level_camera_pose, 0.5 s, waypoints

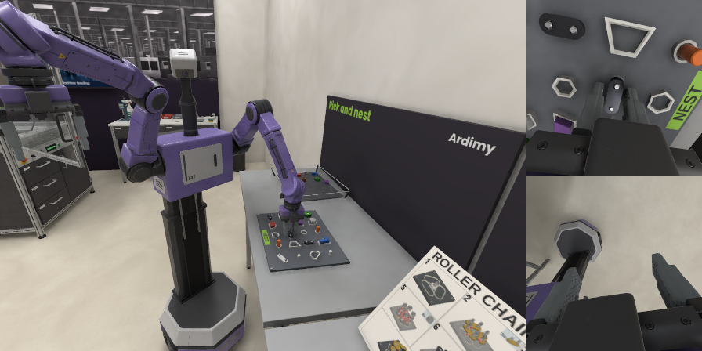R -434 146 479, 0 100 0, -71 0 -70, 94. L 122 609 833, 0 100 0, -99 0 -15, 28. Base. Camera 1515, 1 39 92, 100 -1 0
R391537370500600500429500430094 L531652458500600500401500485028 B500500500

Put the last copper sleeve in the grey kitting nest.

L533640468500600500401500485028
